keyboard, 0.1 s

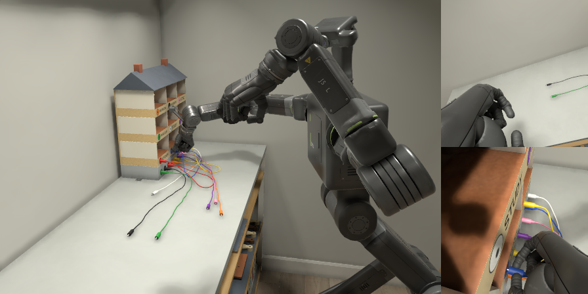R -219 532 1624, -56 82 -14, 27 34 90, 0, tips 13 38 106, 18 57 109, 6 46 62, -10 43 56, -22 42 51. L 45 200 805, 0 96 29, 100 0 -2, 10, tips 17 -29 106, 18 -65 108, 6 -43 74, -10 -40 66, -21 -39 59. Base. Camera 602, 0 30 95, 100 1 0

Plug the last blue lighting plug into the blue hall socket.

-
